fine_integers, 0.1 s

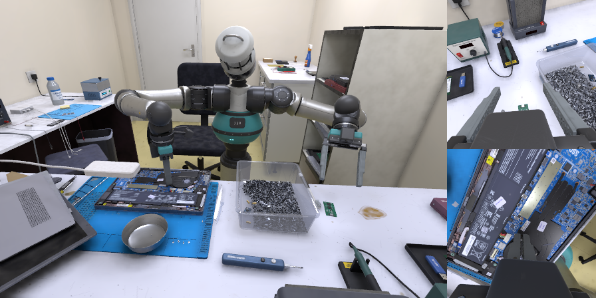R 392 -220 38, -1 1 -100, -90 -43 1, 3. L 472 282 127, 72 -20 -66, -27 -96 0, 79. Camera 992 -1 472, -89 -6 -46, -7 100 1
39226,-22031,3800,26546,-16775,-202,343,47225,28218,12686,27422,-3749,12353,7908

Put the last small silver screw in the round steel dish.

39925,-22039,5700,26578,-16634,-23,454,47224,28219,12687,27422,-3747,12353,7908
